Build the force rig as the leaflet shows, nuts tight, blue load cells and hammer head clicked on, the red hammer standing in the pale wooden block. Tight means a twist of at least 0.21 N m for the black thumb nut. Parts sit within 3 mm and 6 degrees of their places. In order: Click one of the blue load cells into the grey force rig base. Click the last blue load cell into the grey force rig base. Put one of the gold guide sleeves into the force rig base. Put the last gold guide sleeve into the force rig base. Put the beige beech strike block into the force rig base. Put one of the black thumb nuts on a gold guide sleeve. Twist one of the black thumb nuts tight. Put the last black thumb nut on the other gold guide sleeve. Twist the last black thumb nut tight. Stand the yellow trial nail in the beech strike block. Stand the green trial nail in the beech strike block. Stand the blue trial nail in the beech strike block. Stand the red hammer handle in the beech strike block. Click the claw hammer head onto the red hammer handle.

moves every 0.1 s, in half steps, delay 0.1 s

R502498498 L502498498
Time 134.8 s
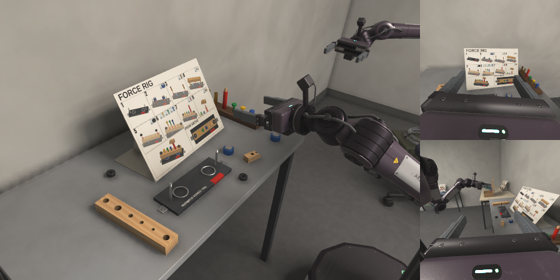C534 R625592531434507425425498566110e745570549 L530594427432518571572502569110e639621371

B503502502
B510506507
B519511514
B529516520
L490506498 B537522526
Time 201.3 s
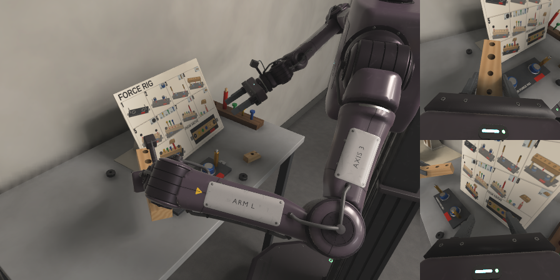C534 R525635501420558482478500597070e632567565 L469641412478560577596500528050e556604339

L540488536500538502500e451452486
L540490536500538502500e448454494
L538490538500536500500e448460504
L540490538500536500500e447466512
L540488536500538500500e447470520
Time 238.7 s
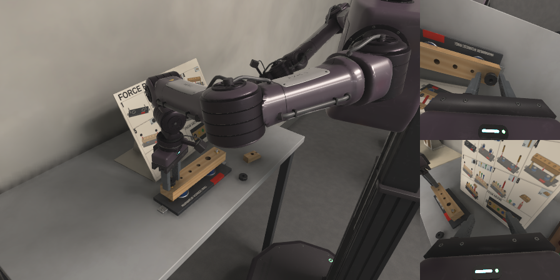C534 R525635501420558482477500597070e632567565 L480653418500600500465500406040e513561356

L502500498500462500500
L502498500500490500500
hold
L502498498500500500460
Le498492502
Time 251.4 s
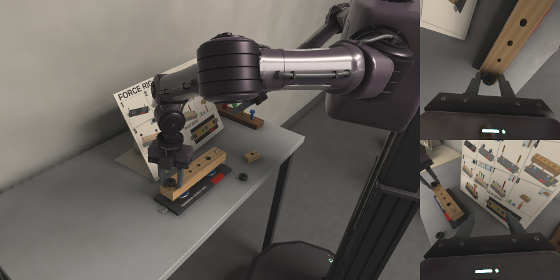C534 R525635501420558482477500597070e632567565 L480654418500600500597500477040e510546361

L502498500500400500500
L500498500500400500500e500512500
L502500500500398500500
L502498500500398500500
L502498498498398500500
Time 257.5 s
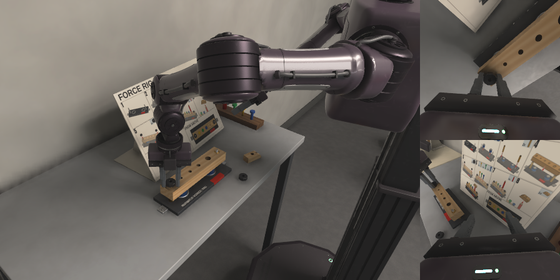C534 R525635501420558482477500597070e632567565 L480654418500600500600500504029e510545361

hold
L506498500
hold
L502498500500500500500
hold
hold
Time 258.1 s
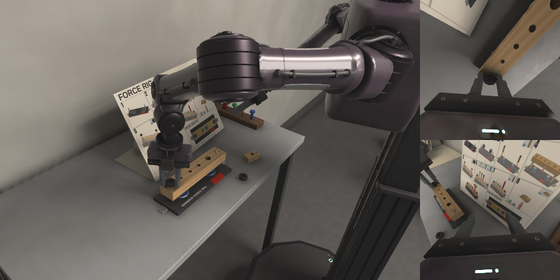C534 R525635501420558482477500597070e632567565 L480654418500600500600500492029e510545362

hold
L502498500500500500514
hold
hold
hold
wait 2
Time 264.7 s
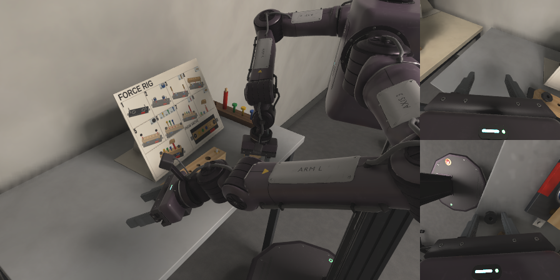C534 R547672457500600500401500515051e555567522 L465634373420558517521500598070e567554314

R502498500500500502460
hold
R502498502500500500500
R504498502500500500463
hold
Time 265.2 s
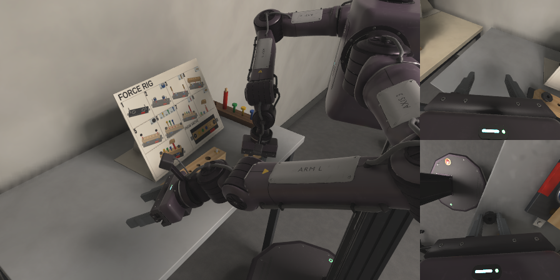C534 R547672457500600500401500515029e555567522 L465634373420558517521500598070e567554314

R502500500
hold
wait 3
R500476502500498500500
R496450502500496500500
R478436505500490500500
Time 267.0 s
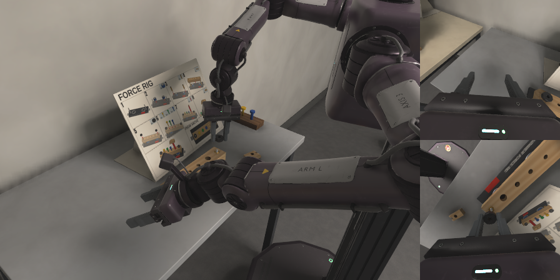C534 R514644461500600500402500481029e552547518 L465634373420558517521500598070e567554314

R504514502500500500500
hold
R504500500
hold
hold
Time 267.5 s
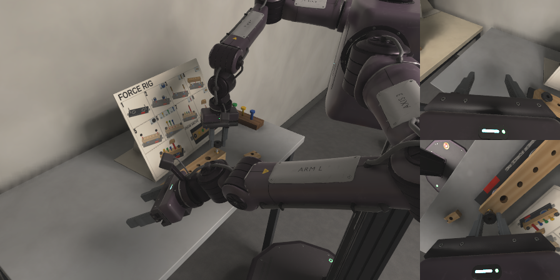C534 R514649461500600500402500481029e552550517 L465634373420558517521500598070e567554314

R502502500
R504504500
R504506502
R502508502
R502508502
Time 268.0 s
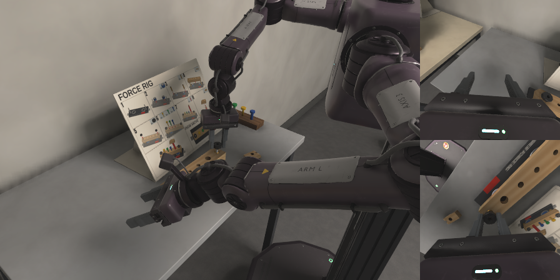C534 R514651461500600500402500481029e552550517 L465634373420558517521500598070e567554314

R504508500
R504510500
R502508500
R502504502
hold
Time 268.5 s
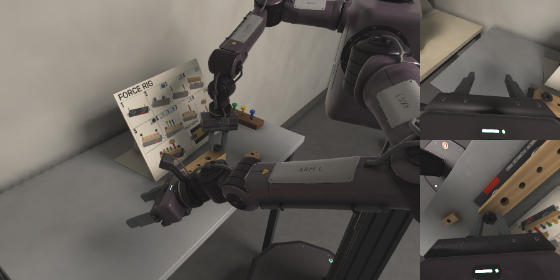C534 R514653461500600500402500481029e552552517 L465634373420558517521500598070e567554314

hold
R504502502500544500500
R504502502500586500500
R502502502500602500500
R502502502500604500500e504524504
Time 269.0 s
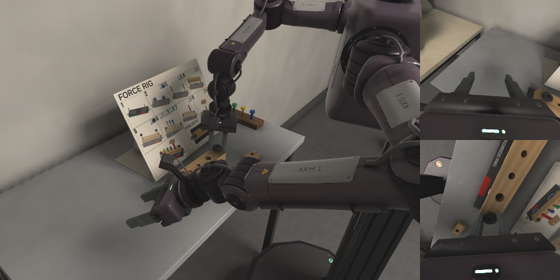C534 R514653461500600500402500521029e552554518 L465634373420558517521500598070e567554314

R502502504500604500500e498508496
R502502504500604500500e498504496
R502502504500604500500e498502496
R502502504500604500500e498506496
R500502504500604500500e500502498
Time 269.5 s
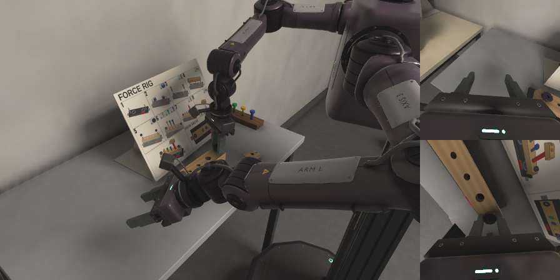C534 R514653461500600500454500589029e552557518 L465634373420558517521500598070e567554314

R500502504500604500500e500504498
R500502504500604500500e500502498
R500502506500604500500e498498496
R500502506500604500500e498500496
R500502506500604500500e498502496
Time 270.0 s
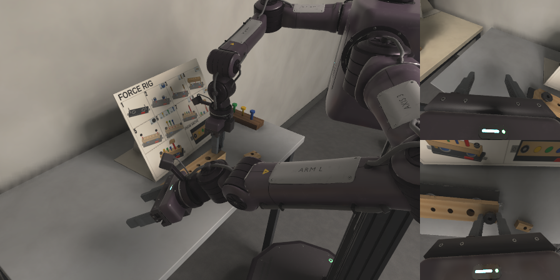C534 R514653461500600500547500588029e552557518 L465634373420558517521500598070e567554314

R502502506500606500500e500506500
R502502506502606500500e500504498
R502502508502604500500e500502498
R502502508502604500500e498500494
R502502508502604500500e498502494
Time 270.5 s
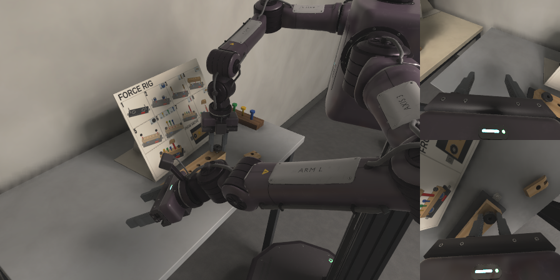C534 R514653460500600499600500501029e552558518 L465634373420558517521500598070e568555313

R502502508502604500500e500496498
R504502508502604500500e498504496
R504502506502604500500e498500494
R504502506500604500500e498504496
R504502506500604500500e496500494
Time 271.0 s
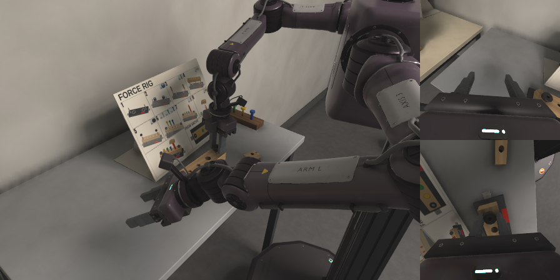C534 R514653461500600500565500424029e552557518 L465634373420558517521500598070e567554314

R504502506500604498500
R504502506500596498500e502518500
R504500506500562500500
hold
hold
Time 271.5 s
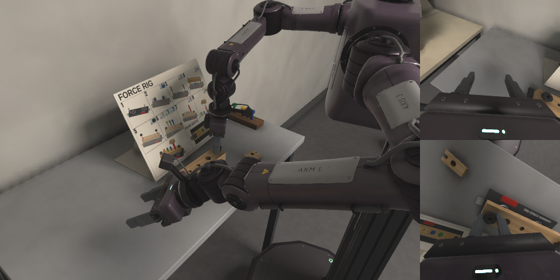C534 R514653461500600500487500401029e553560519 L465634373420558517521500598070e567554314

hold
R506500504500500500511
R506500504500494500500
R506500504500456500500
R504498502500414500500
R502496500500394500500e493468486
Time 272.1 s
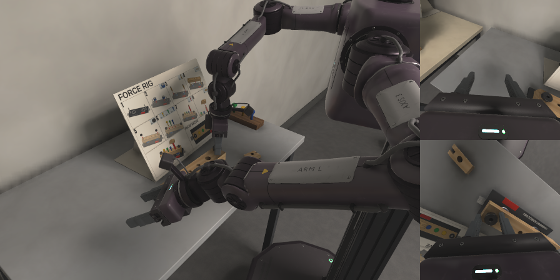C534 R514653461500600500499500400040e553559519 L465634373420558517521500598070e567554314

R502498500500392500500
R502498500500392500500
R504500500500392500500e495468480
R502498500500392500500 Le496506502
R502496502500392500500
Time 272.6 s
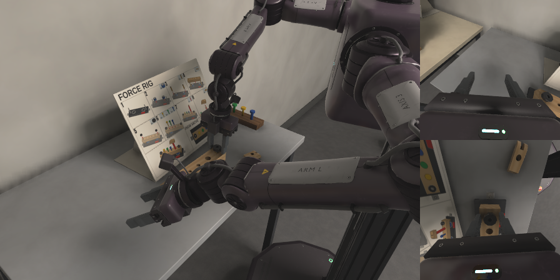C534 R514653461500600500590500456040e551550516 L465635373420558517521500598070e568555314

R502496502500392500500
R504500502500392500500
R502498500498392500500e499466480
R502498502498392500500
R502498502500392502500
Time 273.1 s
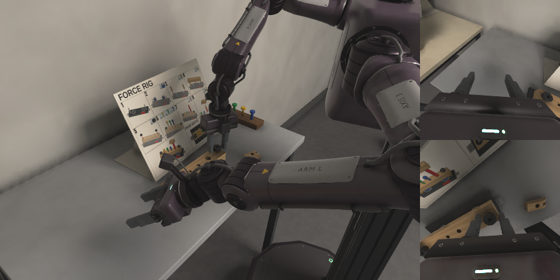C534 R514653461500600500584500554040e551541511 L465634373420558517521500598070e567554314

R504500500500392502500e499484482
R504500500500392500500e498498492
R502498502500392500500e498506498
R502498502500392500500e500500500
R502498502500392500500e500498498
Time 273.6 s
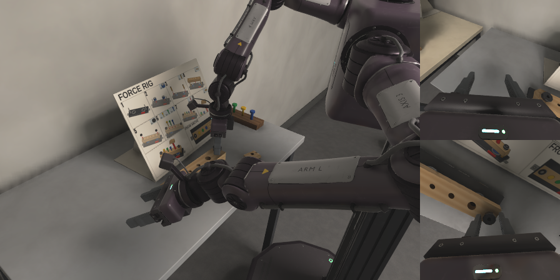C534 R514653461500600500507500600040e551537508 L465634373420558517521500598070e567554314

R502498500500392500500e498504496
R502500500500392500500e498506498
R504500500498390500500e500500500
R504498502498392500500e500498498
R502498502500392500500e500502500
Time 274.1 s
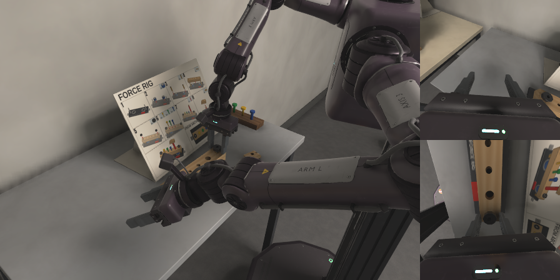C534 R514653461500600500412500548040e551537508 L465634373420558517521500598070e567554314

R502498502500392500500e498506496
R502498500500392500500e498502494
R502498500500400500500e498502496
R504500500500438500500
R502500502500478500500
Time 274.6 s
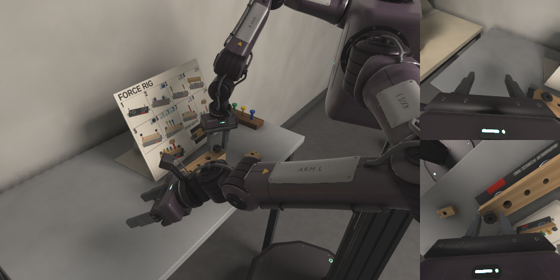C534 R514653461500600500410500456040e551536508 L465634373420558517521500598070e567554314

hold
R502498500500500500460
R504498500
hold
hold
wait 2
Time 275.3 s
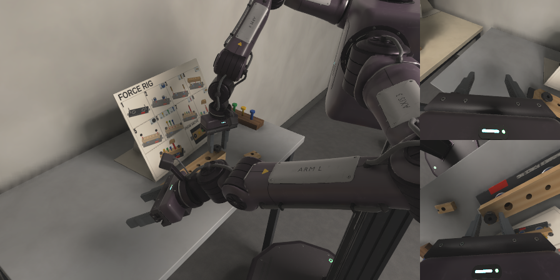C534 R514653461500600500412501452039e551536507 L465634373420558517521500598070e567554314

hold
hold
R504498502500508500500
R504500502500544500500
R504500502500582500500
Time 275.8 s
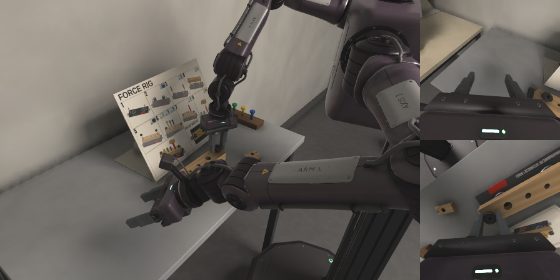C534 R514653461500600500411500454028e551536508 L465634373420558517521500598070e567554314

R504500502500598502500
R504500502500602502500
R502500502500602500500
R502500502500602500500
R502500502500602502500
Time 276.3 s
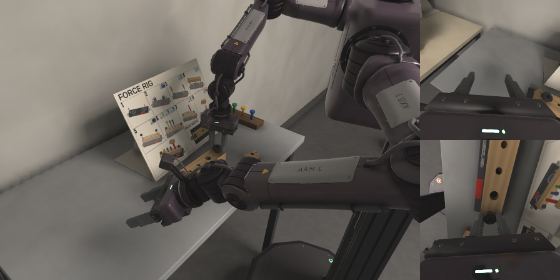C534 R514653461500600500412500548028e551545513 L465634373420558517521500598070e567554314

R502500502500602500500
R502500502500602500500
R502500502500602500500
R502500502500602500500
R500500504502602500500
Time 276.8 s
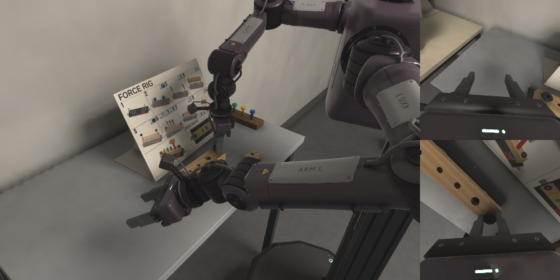C534 R514653461500600500490500600028e552554518 L465634373420558517521500598070e567554314

R500500504500602500500e498510496
R500500504500602500500e498500496
R502500504502602500500e496498492
R502500506502602500500e500502498
R502500506502602500500e496496492 L502498502
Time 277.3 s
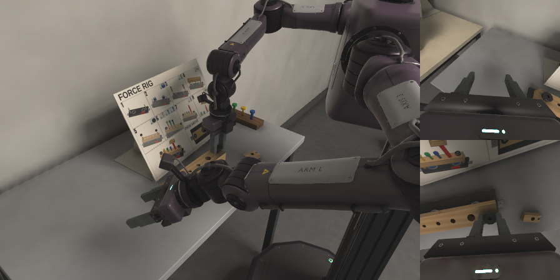C534 R514653461500600499576500565028e552558518 L465634373420558517521500598070e567554314

R502500506502604500500
R502500506502602500500e498498494
R502500506500602500500e496498494
R504500506500602500500e496496494
R504500506500602500500
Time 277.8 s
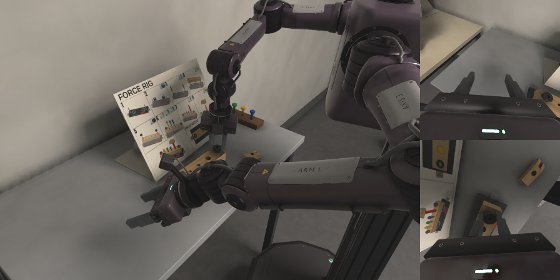C534 R514653460500600500599500483028e552558518 L465634373420558517521500598070e567554314

R504500506500602498500e498502496
R504500506500602498500e498498496
R504500506500602498500e496496492
R504500504500602498500
R506500504500602500500e500516498
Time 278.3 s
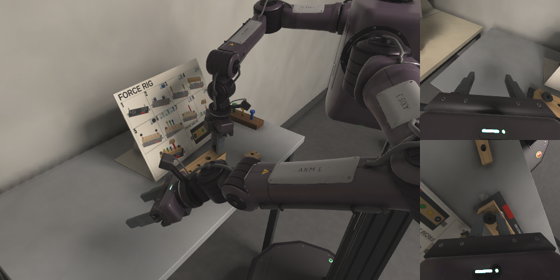C534 R514653461500600500532500405028e552558518 L465634373420558517521500598070e567554314

R506500504500596500500
R506498504500558500500
R506498504500520500500
hold
hold
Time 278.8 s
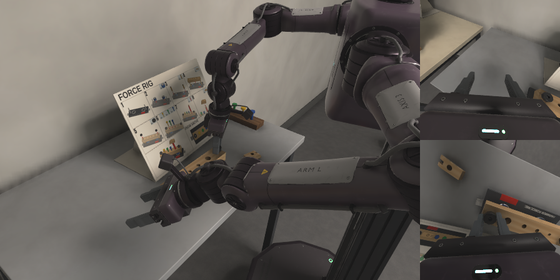C534 R514653461500600500477500403028e553562519 L465634373420558517521500598070e567554314

R504498502500500500500
hold
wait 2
R504498502500498500512
hold
R506498502
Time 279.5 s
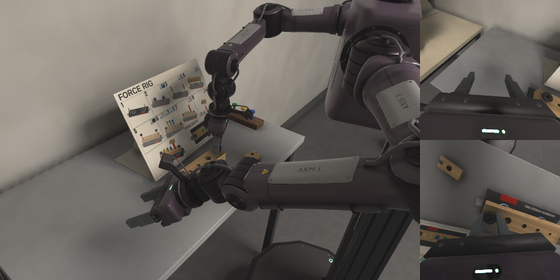C534 R514653461500600500476500403028e553562519 L465634373420558517521500598070e567554314

hold
R502500500500494500500
R502500498500462500500
R502498498500420500500
R502498500500398500500
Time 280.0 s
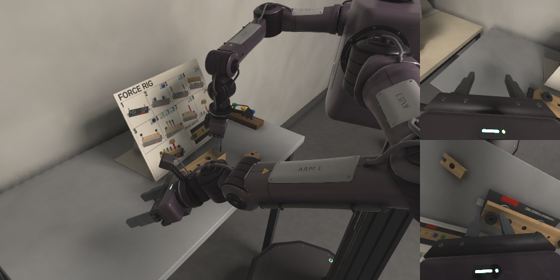C534 R514653461500600500488500401040e553561519 L465634373420558517521500598070e567554314

R504498502500394500500e491468486
R504498502500394500500
R502498502500394500500
R502498500500394500500
R502498500500394500500e495468486
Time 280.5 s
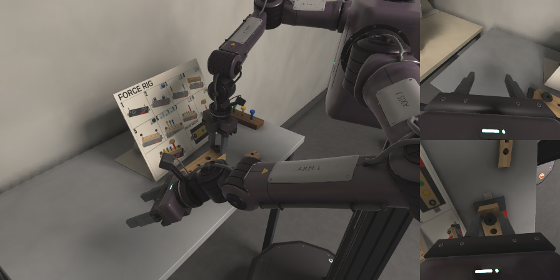C534 R514653461500600500570500429040e552553517 L465634373420558517521500598070e567554314

R504498500500396500500
R504498500500394500500e495464478
R502498502498394500500
R502498502498394500500
R502498502500394500500e499466478
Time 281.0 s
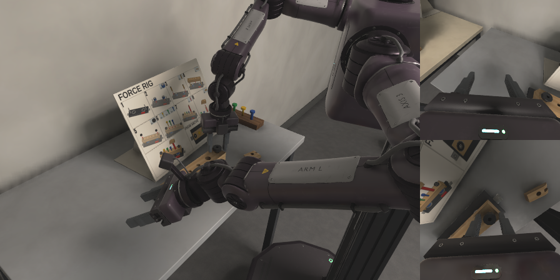C534 R514653461500600500595500531040e551544513 L465634373420558517521500598070e567554314

R502498500500394502500
R504498500500394502500e499480480
R504498502500394500500e499492488
R502498502500394500500e498498492
R500500502500394500500e498504496
